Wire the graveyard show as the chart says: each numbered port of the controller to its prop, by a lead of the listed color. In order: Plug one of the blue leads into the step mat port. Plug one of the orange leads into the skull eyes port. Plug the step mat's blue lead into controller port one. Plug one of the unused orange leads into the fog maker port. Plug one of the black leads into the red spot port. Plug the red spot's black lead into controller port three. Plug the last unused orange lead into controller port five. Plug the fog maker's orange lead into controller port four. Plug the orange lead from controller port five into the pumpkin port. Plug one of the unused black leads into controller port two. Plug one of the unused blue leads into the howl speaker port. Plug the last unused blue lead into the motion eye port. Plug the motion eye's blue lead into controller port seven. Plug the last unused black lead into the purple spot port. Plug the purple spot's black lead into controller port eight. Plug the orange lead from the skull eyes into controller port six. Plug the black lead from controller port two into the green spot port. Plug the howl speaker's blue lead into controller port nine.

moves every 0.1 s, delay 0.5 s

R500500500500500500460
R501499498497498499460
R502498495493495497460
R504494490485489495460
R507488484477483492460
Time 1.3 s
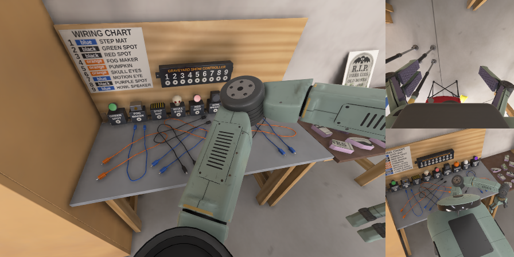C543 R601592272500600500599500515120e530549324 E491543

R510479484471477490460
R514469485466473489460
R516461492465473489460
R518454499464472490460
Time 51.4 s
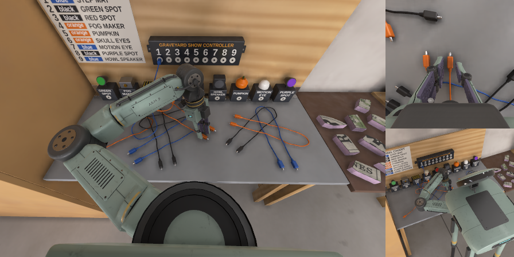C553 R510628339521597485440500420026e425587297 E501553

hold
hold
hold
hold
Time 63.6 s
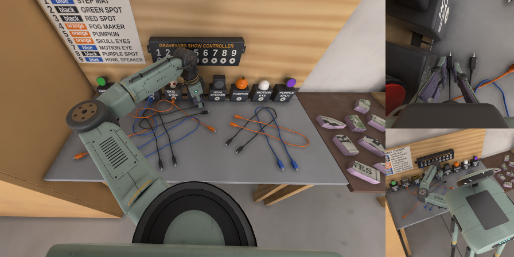C553 R508630385525596508530500404013e435577311 E501553

R498481495499460500500
R498487493499456500500e497477492
R497490491500455500500e499475493
R496493488500454500500e501475494
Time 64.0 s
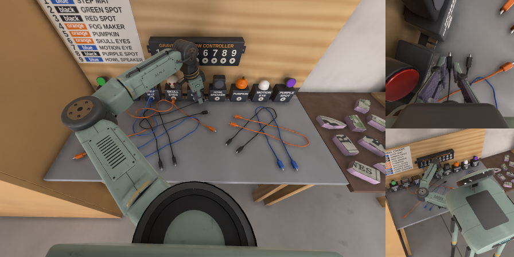C553 R508619385524596512542501409013e435570309 E501553

R494498485500457500500e502479495
R492511481500469500500e496491492
R491524481499483500500e491503491
R493530498499493499500e496512500
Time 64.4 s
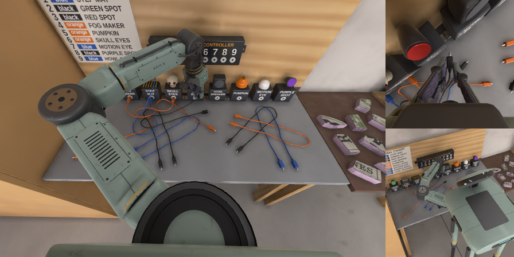C553 R507612382512597523588500452013e433559306 E501553

R498527518
R501520521
R501510515
R500502508
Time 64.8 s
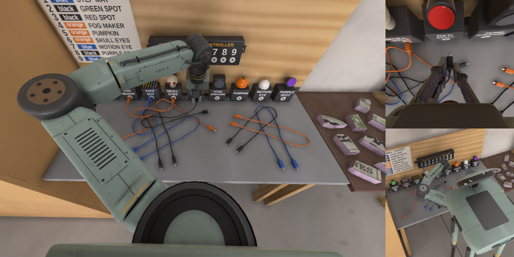C553 R504616374500597526600500497013e432555303 E501553

hold
hold
R500500500500499501500
hold
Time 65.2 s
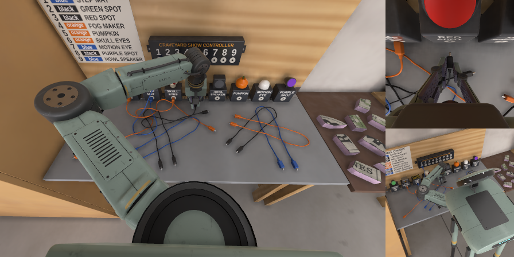C553 R503625381501597525600500498013e434561307 E501553

R500500500500500500500
hold
hold
hold
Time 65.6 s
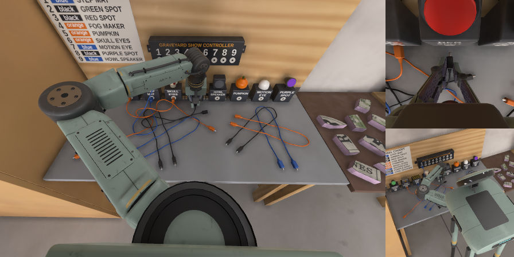C553 R503625382500597526600500499013e434561307 E501553

hold
hold
R500500503
R501500507
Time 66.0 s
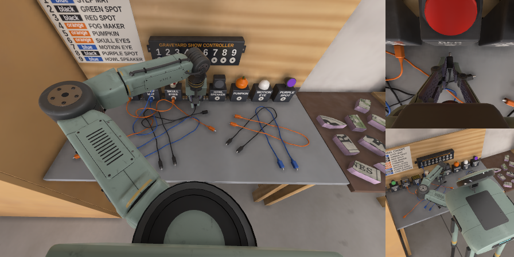C553 R503625382500597526600500499013e434561307 E501553

R501500508
R500500508501500500500
R500499508
R500500508
R500499509
R500499509e504497503
R500500509
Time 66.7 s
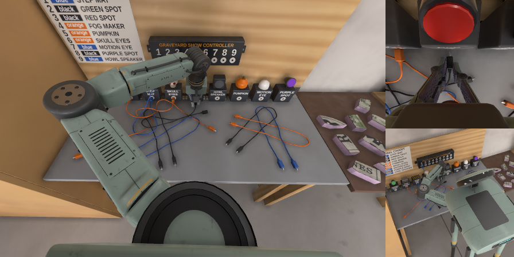C553 R504625384500597526600500499013e436561309 E501553

R500500509
hold
hold
R500500501
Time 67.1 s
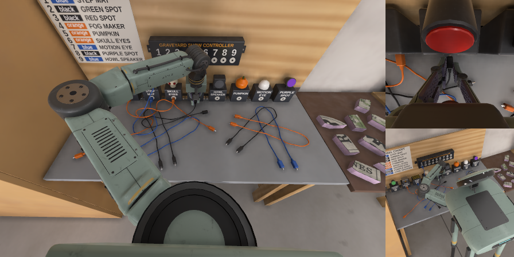C553 R504625387500597525600500499013e437561311 E501553

R500500498
hold
R500499498
hold
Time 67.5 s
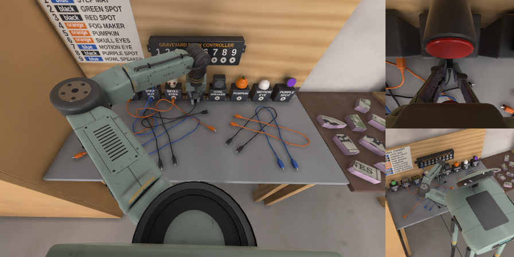C553 R504625388500597525600500499013e438561311 E501553

hold
R500500500500500500500
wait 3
R500500499500500500513
hold
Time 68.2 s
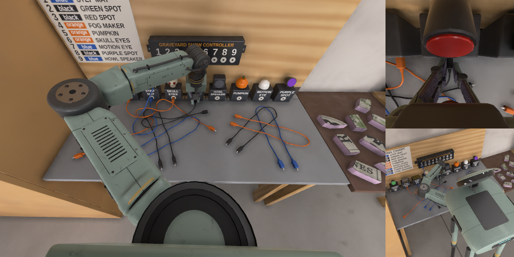C553 R504625387500596527600500499013e437561310 E501553

hold
hold
hold
hold
R500497499
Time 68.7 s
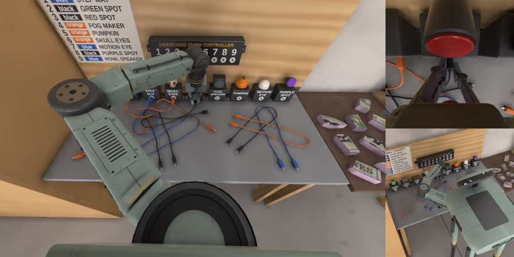C553 R504625387500596527600500499015e437561310 E501553

R500490495499500500500
R501480490499502500500
R502469483500507500500
R503466480500516500500e490487485
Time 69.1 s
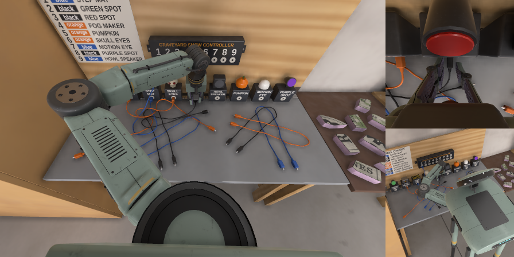C553 R504625387500596527600500499026e437561310 E501553

R505474482499530500500e489495486
R507486486499540500500e491506491
R510494488499545499500e493515496
R511500489499544499500e496519501
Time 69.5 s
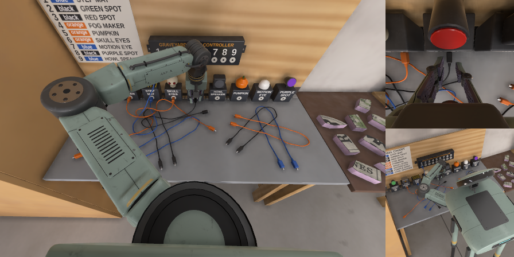C553 R504617383501596526600500494026e435558307 E501553

R512506490499543500500e500521506
R511511492500540500500e502520507
R508515493500534500500e503519507
R504515496500524500500e502514505
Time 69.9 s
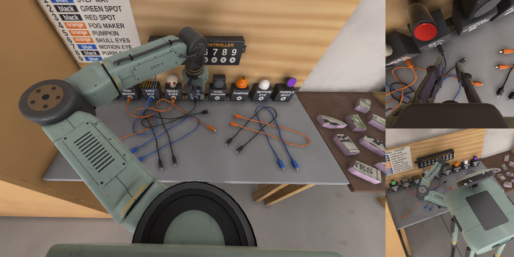C553 R507609376515597521582500443026e431559303 E501553

R502514498500512500500
R501511499
R500506500
hold
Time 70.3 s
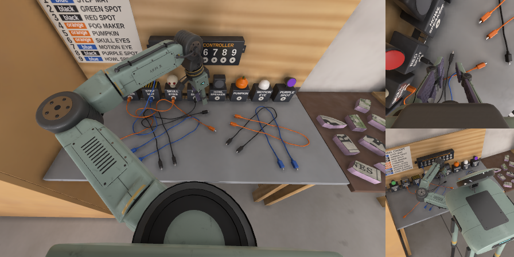C553 R511613372524597509538499407026e431568305 E501553

hold
hold
hold
hold
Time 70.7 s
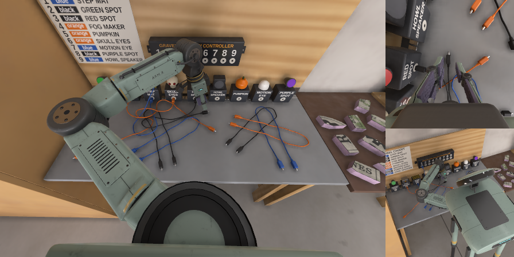C553 R512618372525597507527499404026e431571306 E501553

R501509502500501500500
R501517503500502500500
R501521502
R500520501
R500516500e500505499
R500512500
R500506500
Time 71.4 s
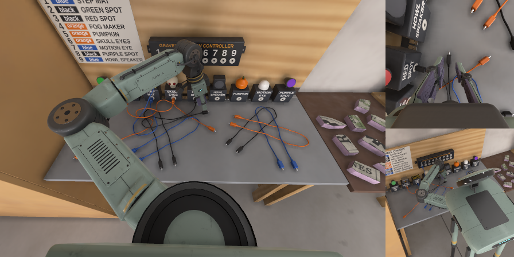C553 R512621373525597506527499404026e432574307 E501553

R500503500
hold
hold
R500500500500500500474
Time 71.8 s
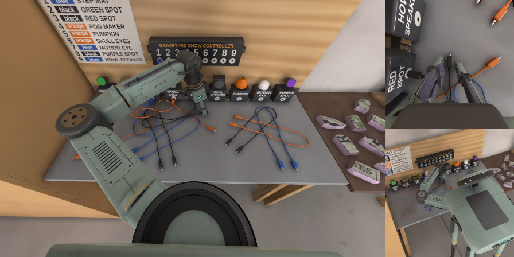C553 R512628373525597506526499403026e432576306 E501553

hold
hold
hold
hold
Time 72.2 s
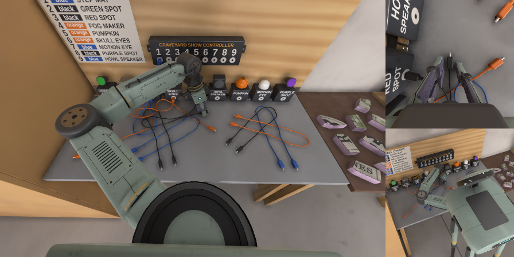C553 R512629373525597506526499403026e432577306 E501553

hold
hold
hold
R500492500
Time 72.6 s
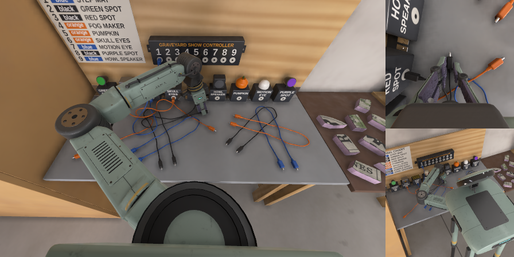C553 R512629373525597506526499403014e432577306 E501553

R500481500500499500500
R498468500500490500500
R495458499500480500500e497472494
R491457498500471500500e495466489
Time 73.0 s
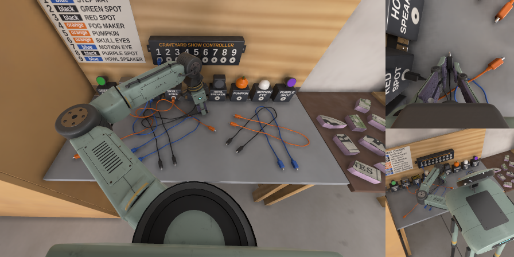C553 R512629373525597506526499403013e432577306 E501553

R487459498500464500500e495467487
R484462497500461500500e496468486
R481464497500460500500e497466484
R479467496499461500500e499467484
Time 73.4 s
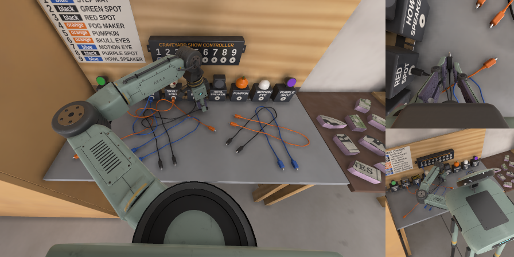C553 R512619373525597509536500407013e431569305 E501553

R476467495499461500500e500467483
R471463495500465500500e499477485
R467460497500471500500e498488488
R467463510499482500500
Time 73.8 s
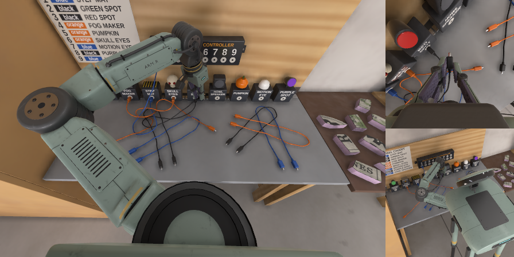C553 R505601372516597521579500439013e429555298 E501553

R472471524
R483485534
R495500536
R500506529
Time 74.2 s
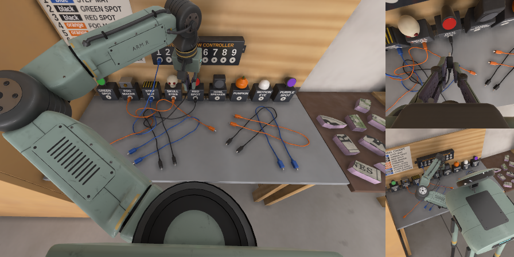C553 R494586370504597526599500488013e428545292 E501553

R501505518e507500510
R500502509
hold
hold
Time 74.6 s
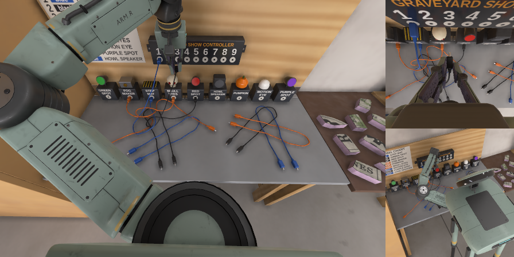C553 R484575380501597525600499499013e433543298 E501553

hold
hold
hold
hold
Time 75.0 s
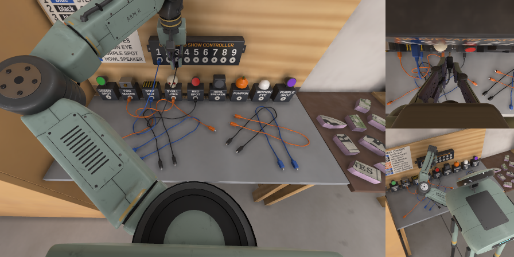C553 R484577387501597525600500499013e435544300 E501553

hold
R501500503
R501499507499500501500
R501499509
R501500509
R500500508
R499500508
R500500508
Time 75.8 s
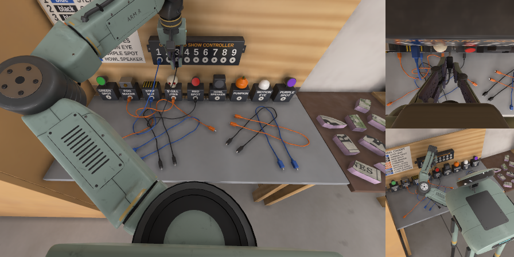C553 R485577388501597525600500498013e436544302 E501553

R501500509
R501500509
R500500508
R500500505
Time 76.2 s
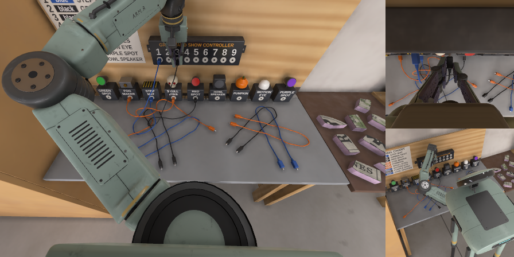C553 R485577391500597524600501498013e438544305 E501553

hold
hold
R501500501
R501500498
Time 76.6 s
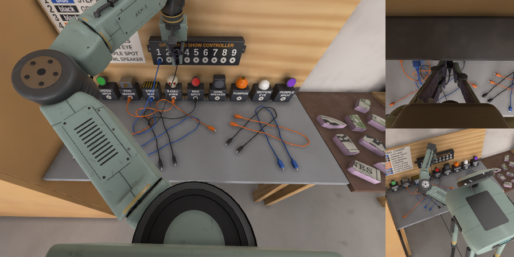C553 R485577393500597523600501498013e439544306 E501553

hold
hold
R500499498500500499513
hold
hold
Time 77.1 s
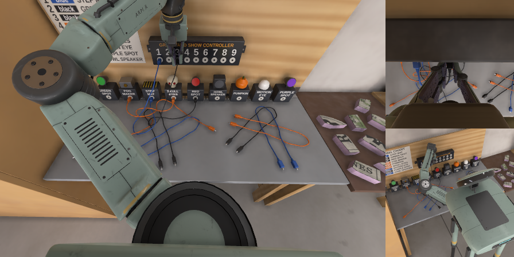C553 R485577393500597524600501499013e438544305 E501553

hold
R500500500
R500494496
R500487489e499490493
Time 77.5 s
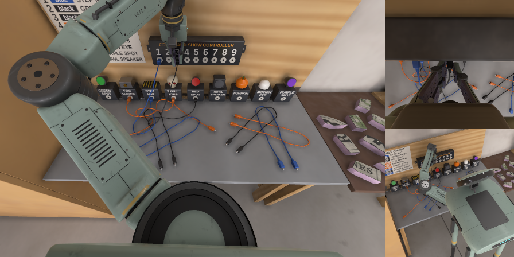C553 R485577393500597525600500499017e438544304 E501553

R500485472500498500500e491488482
R502489456500496500500e484489473
R516503454500490500500e488491478
R534517460499483500500e497500496
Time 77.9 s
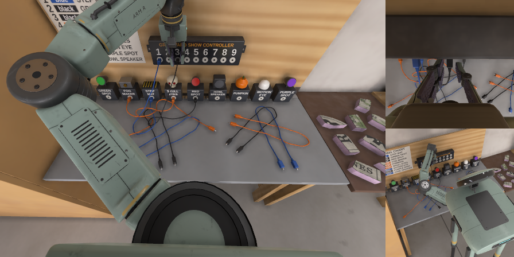C553 R485577392500597525600500499026e438544304 E501553

R546525475499479500500e511505518
R552528487499476500500e523499528
R555529493499474499500e531499535
R555529495500473499500e536508541
